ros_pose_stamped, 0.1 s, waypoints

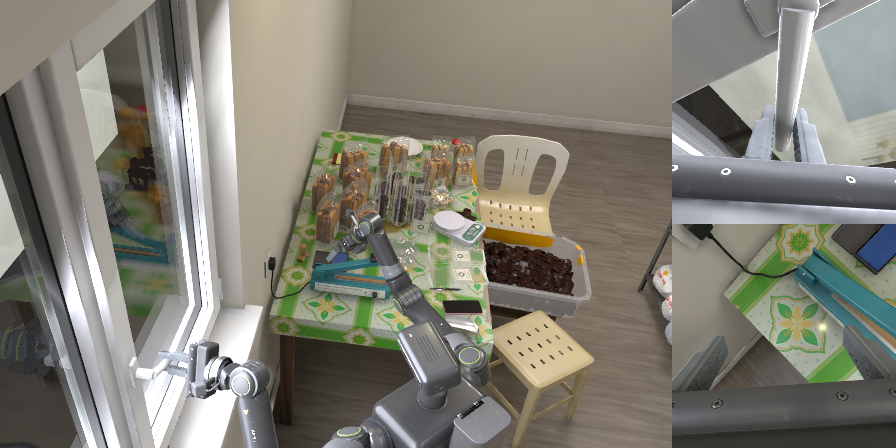R 739 -246 288, 46 17 -87, 7 -99 -15, 110. L 338 592 669, 84 52 -18, 40 -36 84, 17. Camera -559 896 1751, 60 -51 -61, -61 -79 5
right_pose: {position: {x: 0.7394, y: -0.2462, z: 0.2881}, orientation: {x: -0.968, y: -0.018, z: -0.237, w: 0.082}}
right_gripper: {position: 0.1100}
left_pose: {position: {x: 0.3376, y: 0.5922, z: 0.6692}, orientation: {x: 0.540, y: 0.547, z: 0.622, w: 0.150}}
left_gripper: {position: 0.0166}

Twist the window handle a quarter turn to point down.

right_pose: {position: {x: 0.7392, y: -0.2431, z: 0.2895}, orientation: {x: -0.968, y: -0.019, z: -0.237, w: 0.076}}
left_pose: {position: {x: 0.3278, y: 0.6066, z: 0.6498}, orientation: {x: 0.590, y: 0.526, z: 0.608, w: 0.078}}
left_gripper: {position: 0.0000}
